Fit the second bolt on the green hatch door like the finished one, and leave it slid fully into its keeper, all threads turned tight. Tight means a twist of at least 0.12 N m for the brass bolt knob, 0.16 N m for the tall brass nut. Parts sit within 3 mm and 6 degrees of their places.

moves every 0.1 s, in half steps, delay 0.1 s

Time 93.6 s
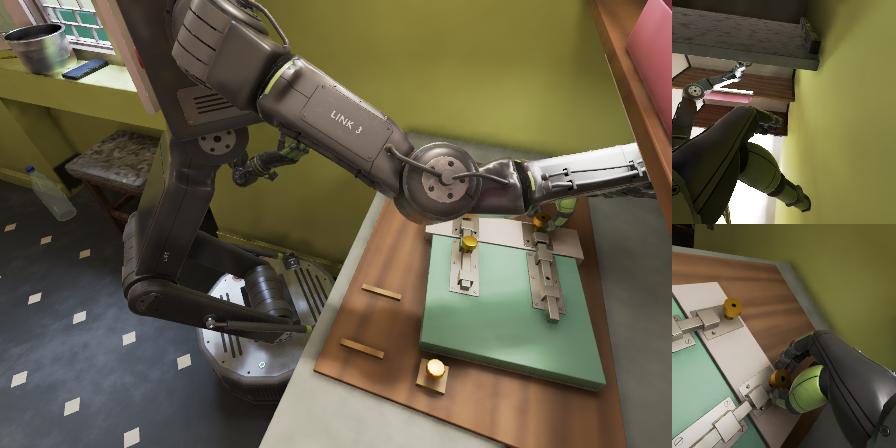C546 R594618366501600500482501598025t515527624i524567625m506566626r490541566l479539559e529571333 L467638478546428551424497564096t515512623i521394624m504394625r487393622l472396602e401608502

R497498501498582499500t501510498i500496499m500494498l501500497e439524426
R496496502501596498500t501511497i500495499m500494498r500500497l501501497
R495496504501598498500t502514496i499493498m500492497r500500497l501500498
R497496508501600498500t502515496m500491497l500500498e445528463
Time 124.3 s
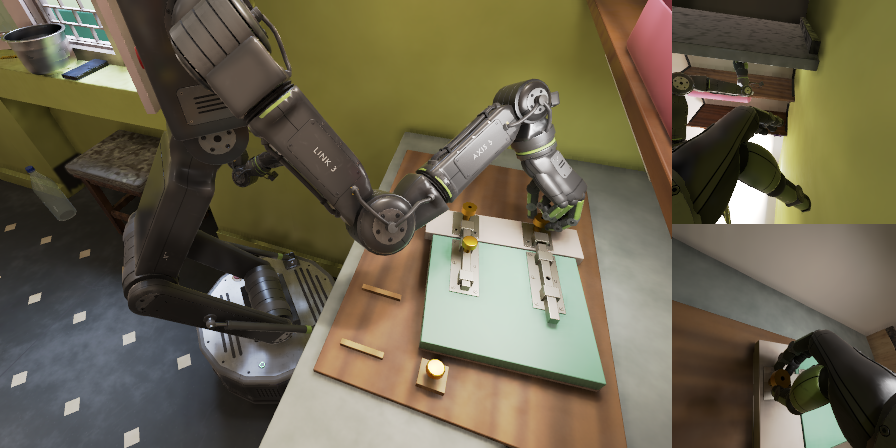C546 R595618366501600502574501432018t513530624i524562625m505564625r490543556l478542551e515597344 L467638479546428551424497564096t515512623i521394624m504394625r487393622l472396602e401608502

R498500496500492500500t500497500i500504500m500504500
R498500499500472500500t501493500i500507500m500508500r500499502l500499501
R497498501502452501500t502493500i499508500m501505500r500497503l500500503
R497496501502442501500t502496500i499504500r500499505l500499503
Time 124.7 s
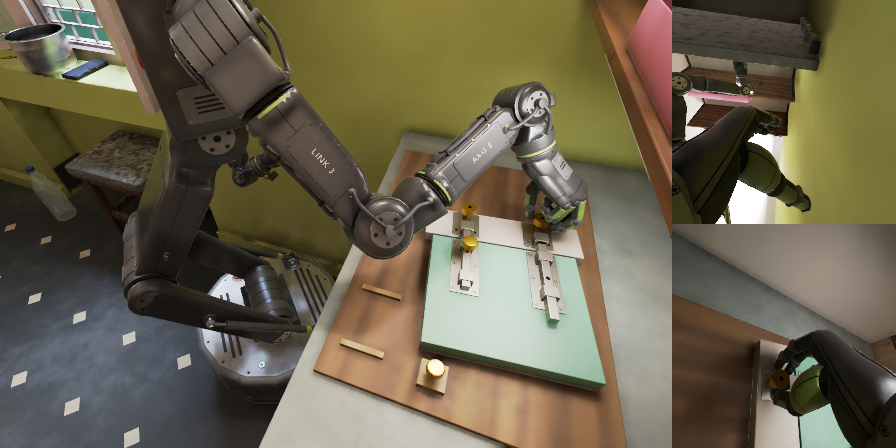C546 R595618366501600502581500441027t513526624i525567625m505569625r490543556l478541551e513596341 L467638479546428551424497565096t515512623i521394624m504394625r487393622l472396602e401608502

R500496500501446498500r500499503l501498506
R499498502501466498500t500501500r500500502
R499498502t500501500r500499505l500500503
Rl500500502
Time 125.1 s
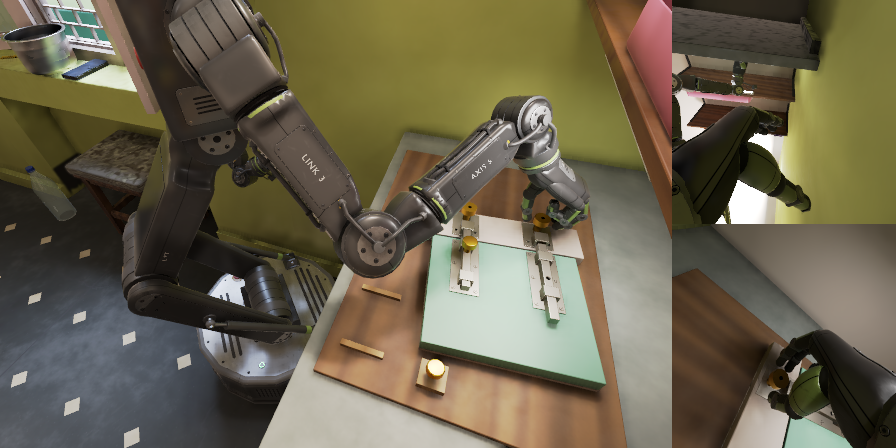C546 R594618366500600502596500473035t515522624i524571625m506571625r490541561l479539557e510595332 L466638478546428551424497565096t515512623i521394624m504394625r487393622l472396602e401608502

Rr500500504
hold
Rr500500501
Rt500511500i500489500m500489500
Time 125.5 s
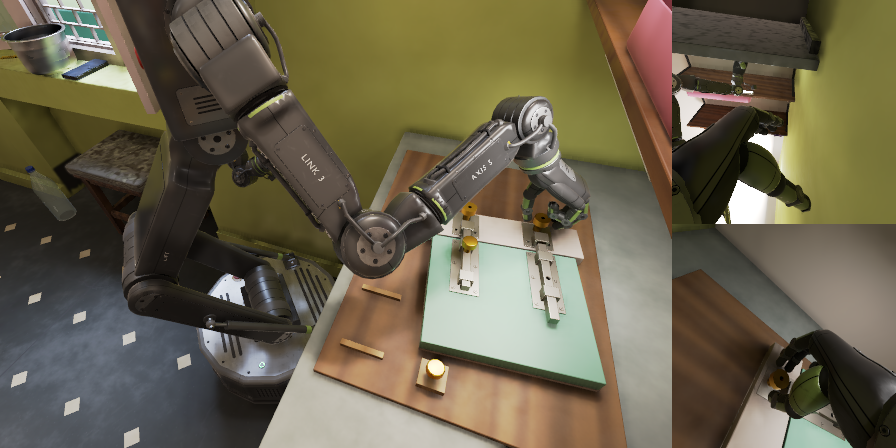C546 R595618366500600502596500474034t515522624i524571625m506571625r490540566l478539559e510595332 L466638478546428551424497564096t515512623i521394624m504394625r487393622l472396602e401608502

hold
Rt500504500i499499500m500499500
Rt502516495i498496498m500495497r500500498l501500499
Rt504531487i498488495m499488493r500500497l501500497
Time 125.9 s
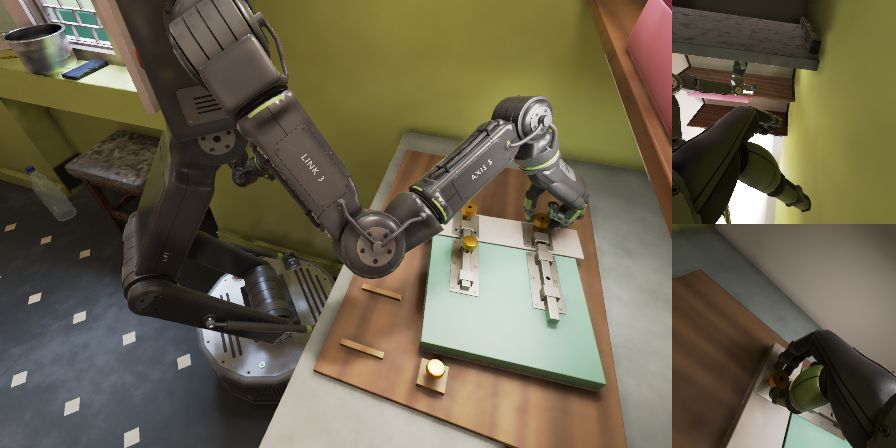C546 R594618366500600502596500474023t515527625i524565625m506565625r490540566l478539559e510595332 L466638478546428551424497564096t515512623i521394624m504394625r487393622l472396602e401608502

Rt505539481i498482493m499482491r500500497
R500496500500508500500r500500497l501500497
R501496498500524500500t504538481i497481493m499480491r500500497
R501496498498534499500r500500497l500500498
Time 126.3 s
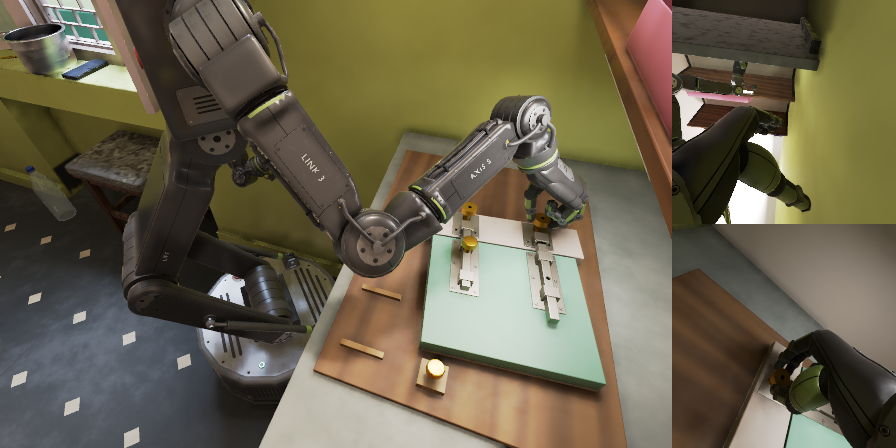C546 R594618366500600502595501469018t516532624i524563624m506565624r490540562l479539556e510595332 L466638478546428551424497564096t515512623i521394624m504394625r487393622l472396602e401608502

R501496498498536499500r500500497l500500498
R501496498500532500500m502483492l500500498e513498523
R501496498500526500500t505535483i496483494r500501497l500501498
R499496497498520499500t506533485i496484494m503484493
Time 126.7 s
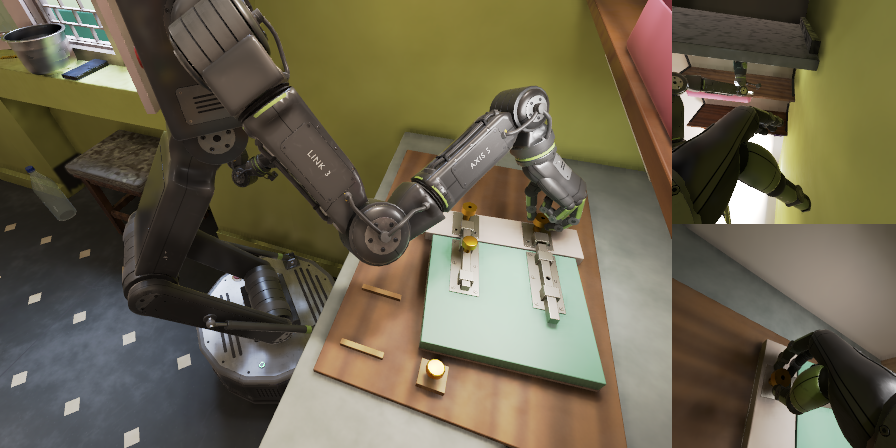C546 R594618366500600502585501447016t513532623i525562624m503563624r490540559l479539553e512596338 L466638479546428551424497564096t515512623i521394624m504394625r487393622l472396602e401608502

R499496497498516499500t506532486i496485495m502485493l500501499
R499496497500516500500t507530487i497486495m501486494r499501499l500501499
R499498497500516500500t507528488i497487495m500487494
R499498497500514500500t507526490i497488496r500501499l500501499
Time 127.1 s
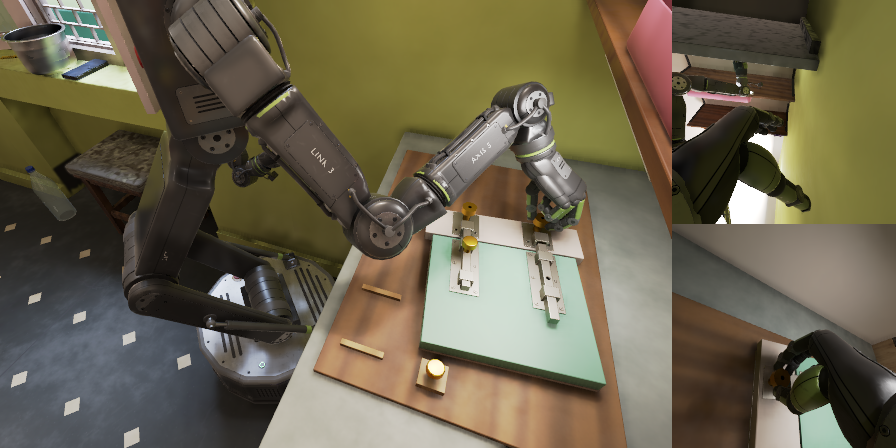C546 R594618366501600502578501437017t511532624i525562625m505564625r490541557l478541552e514596341 L466638479546428551424497564096t515512623i521394624m504394625r487393622l472396602e401608502

R499498497499512502500t508525491m500487495r500501499
R499498497499510502500i496489496r500502499
R499498497500510500500t510525491
R498498496500510500500
